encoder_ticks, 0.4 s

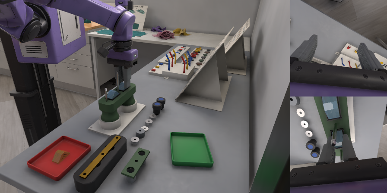R joints 145 56 33 127 -49 -81 4, 406 -244 974, 0 0 -100, -95 32 0, 21. L joints 142 40 68 124 100 99 -137, 344 98 1114, 0 0 -100, 0 100 0, 94. Torso joints 753. Base. Camera 546 -909 1269, -8 89 -46, 99 10 2
3693,2680,2422,3489,1494,1131,2097,21,3662,2504,2822,3459,3180,3169,491,94,753,0,0,2048

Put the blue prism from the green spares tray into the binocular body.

3692,2680,2422,3488,1494,1131,2097,38,3662,2504,2822,3459,3180,3169,491,94,753,0,0,2048
